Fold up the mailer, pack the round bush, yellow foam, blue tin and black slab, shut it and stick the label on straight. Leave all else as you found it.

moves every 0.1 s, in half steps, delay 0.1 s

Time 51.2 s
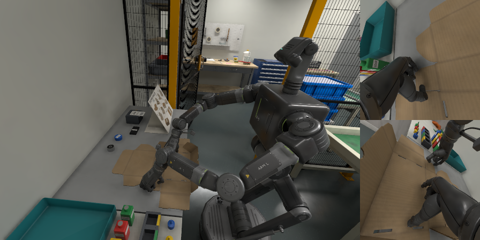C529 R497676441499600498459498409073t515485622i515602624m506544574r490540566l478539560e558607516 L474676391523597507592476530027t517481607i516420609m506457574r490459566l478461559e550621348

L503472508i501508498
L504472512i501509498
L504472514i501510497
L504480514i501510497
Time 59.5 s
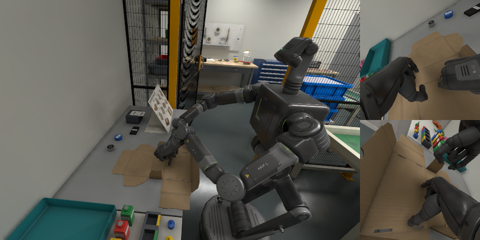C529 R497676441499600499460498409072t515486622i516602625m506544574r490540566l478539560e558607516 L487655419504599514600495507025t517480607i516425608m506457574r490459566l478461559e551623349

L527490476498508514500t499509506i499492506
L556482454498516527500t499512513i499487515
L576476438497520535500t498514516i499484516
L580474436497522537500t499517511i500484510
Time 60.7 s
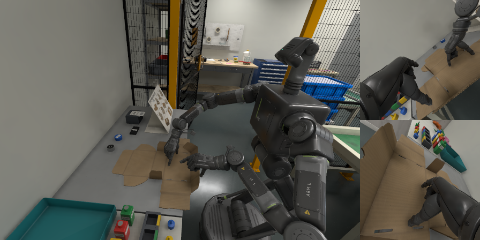C529 R497676441499600499460498409072t514486622i515603624m506544574r490540566l478539560e558607516 L521644391454587516583549473072t515512623i516395624m506457574r490459566l478461559e586617303

Ri502489503 L499554496
Rt501506501 L496560499e513516506
L494568499e512520510
L492574501e512526514
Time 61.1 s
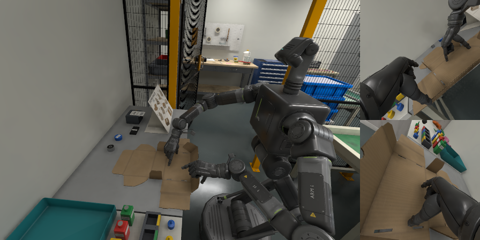C529 R497675441499600499460499409072t515486622i515602625m506544574r490540566l478539560e558607516 L522654389453587516582550472072t515512623i516395624m506457574r490459566l478461559e592617301

L492554501e510520513
L494526501
hold
hold
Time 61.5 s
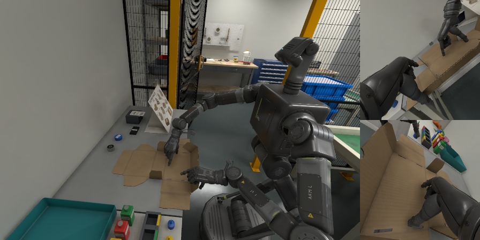C529 R497675441499600499460499409072t515486622i515602625m506544574r490540566l478539560e558607516 L521663389453587516582550473072t515512623i516395624m506457574r490459566l478461559e594621302

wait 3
L470502500
L445502498
L427502500
L428500506
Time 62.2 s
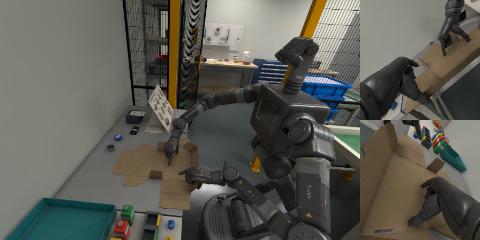C529 R497675441499600499459499409073t515486622i515602625m506544574r490540566l478539560e558607516 L515663389453587516582550473072t515513623i516395624m506457574r490459566l478461559e590621304

L432500518
L436500530e455514535
L446500544e453518541
L455500555t501498501e455524549
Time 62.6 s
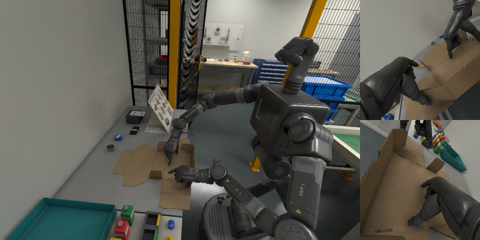C529 R497675441499600499460499409073t515486622i515602625m506544574r490540566l478539560e558607516 L503663393453587516582550472073t515513622i516395624m506457574r490459566l478461559e582624311

L473502563e463530552
Rt501507501 L485502567e467528553
L498504567497500492500t501498500e467522553
L508510568493500483500e462516556
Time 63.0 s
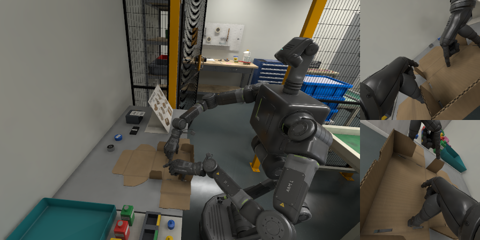C529 R497675441499600499460499409073t515485622i515602625m506544574r490540566l478539560e558607516 L498663403453587516582550472072t515512623i516395624m506457574r490459566l478461559e577628318

L519518560490500473500e459510552
L530522554489500469500e462506548
L542516540490500475500
L549506529493500483500
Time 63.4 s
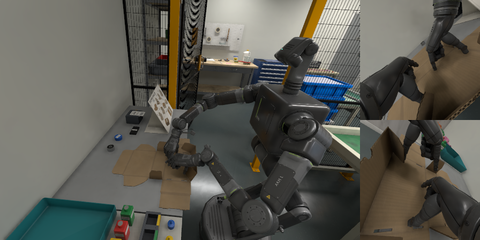C529 R497676441499600499460499409073t515486621i516603625m506544574r490540566l478539560e558607516 L503667416469594511589533470070t514510623i516395624m506457574r490459566l478461559e568631330

L526482512499500494500
L492456501503498504500t502499500
L471436494504498512500t501498500
L473430496504500514500
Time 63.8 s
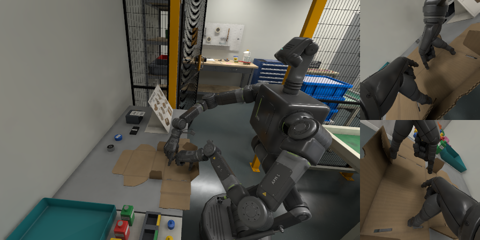C529 R497676441499600499460499409073t515486621i516603625m506544574r490540566l478539560e558607516 L507662418471595510590531470069t516509623i516395624m506457574r490459566l478461559e567630330

L489420495507500519500t500501500e492482485
Ri500489503 L503414495507500523500t499504500e497484482
L510438497507500517500
Ri500489502
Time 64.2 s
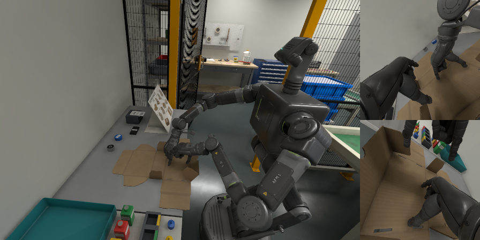C529 R497676441499600499460499409073t515486621i516603625m506544574r490540566l478539560e558607516 L505648418460591513586542471070t516510623i516395624m506457574r490459566l478461559e566628328

hold
Ri500491502 L496502501500500500500
Rt500507502i500493502
Ri501495501
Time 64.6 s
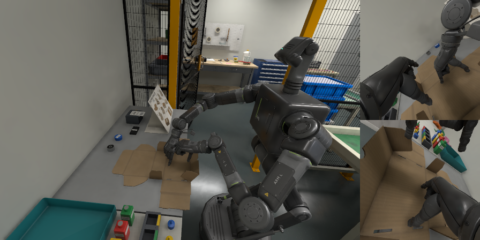C529 R497676441499600499460499408071t515486621i515600625m506544574r490540566l478539560e558607516 L505645417457589515585545472072t515512623i516395624m506457574r490459566l478461559e566627328

Ri501496501
Ri501497501
Ri501498501
Ri501499500
Ri501499500
Ri501500500
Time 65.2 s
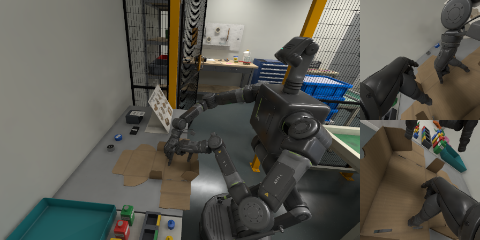C529 R497676441499600499460499409071t515486622i515601625m506544574r490540566l478539560e558607516 L505645417457589515585545472072t515512623i516395624m506457574r490459566l478461559e566627328

hold
Ri501501500
Ri501502499
hold
Ri501502499
hold
Ri501503499
Rt501505501i501504499
hold
Ri501504499
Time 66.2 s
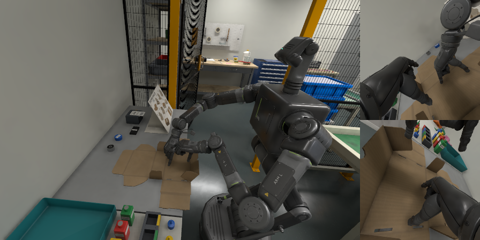C529 R497676442500600500460500409071t515488622i516605624m506544574r490540566l478539560e558606516 L505645417457589515585545472072t515512623i516395624m506457574r490459566l478461559e566627328

Ri500504499
hold
hold
hold
Ri500503499
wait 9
Ri500504498
hold
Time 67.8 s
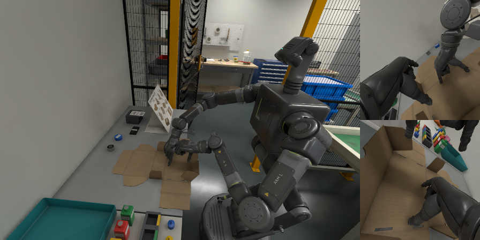C529 R497676442500600500460500408071t515488622i515605624m506544574r490540566l478539560e558606515 L506645417457589515585545472072t515512623i516395624m506457574r490459566l478461559e566627328

hold
hold
Ri500501500
Ri500499500
Ri501497501
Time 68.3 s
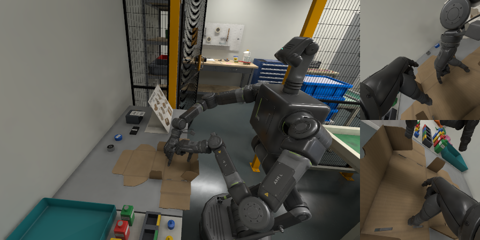C529 R497676442500600501460501408073t515488622i515607623m506544574r490540566l478539560e558606515 L505645417457589515585545472072t515512623i516395624m506457574r490459566l478461559e566627328

Ri501495501 L495502482497508494500
Ri501494502 L493506451492520487500
Ri500492503 L491508423489530481500
Ri500490503 L491510412489534477500
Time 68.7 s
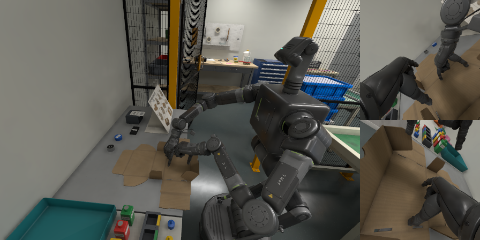C529 R497676441500600500460500408073t515487622i515606623m506544574r490540566l478539560e558606515 L505646412463592514584540463072t515512623i516395624m506457574r490459566l478461559e567624323

Ri500488503 L491510410488534475500
Ri501487503 L491510412488534475500
Ri501486504 L498512419492520487500
L515518435503498506500
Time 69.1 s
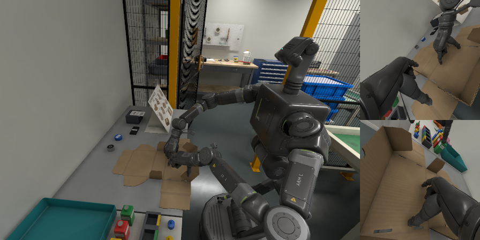C529 R497676441499600499460499408073t515486622i515605623m506544574r490540566l478539560e558606515 L505648394480597513578524443072t515512623i516395624m506457574r490459566l478461559e570607306

L531528451509478519500
L538530458512470525500e579526470
L536530458512468527500
L534532459512468529500
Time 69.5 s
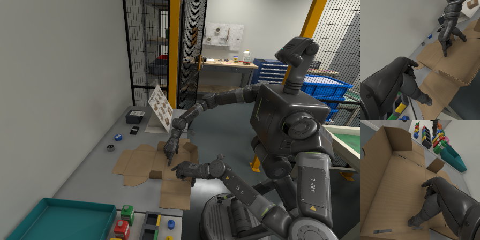C529 R497676441499600499460499408073t515486622i515604624m506544574r490540566l478539560e558607516 L510653384467593515582536455072t515512623i516395624m506457574r490459566l478461559e582607299

L532532459512470529500
L532532459512470527500
Ri502488503 L530532459512468527500
L531536461512468527500
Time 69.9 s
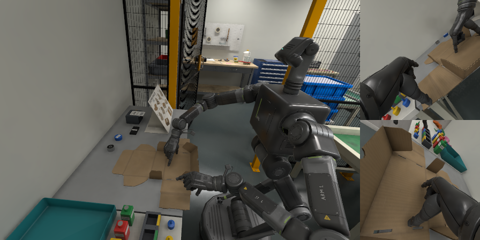C529 R497676441499600499460499408073t515486622i515604624m506544574r490540566l478539560e558607516 L516658376448584514580554475072t515512623i516395624m506457574r490459566l478461559e598613296

L519546467510476527500e559544520
L503564477505486523500e541546528
L480568489503494518500
L463554497501498510500
